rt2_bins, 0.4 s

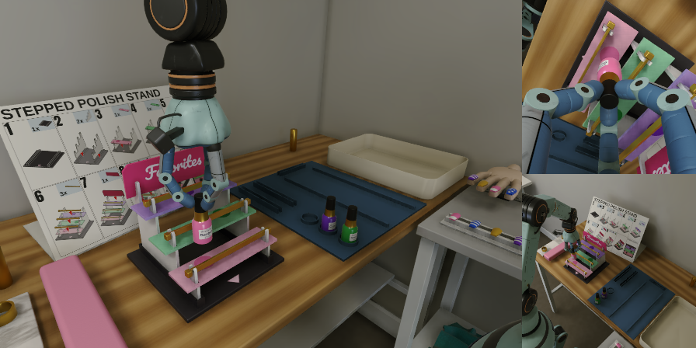R 361 225 167, 0 0 -100, 98 21 0, 12, tips 0 -14 146, 13 7 146, -12 7 146. Base. Camera -47 385 393, 77 -50 -40, -54 -84 1

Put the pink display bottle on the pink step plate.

0 129 129 103 127 129 130 255 128 128 128 128 128 128 128 128 128 128 128 128
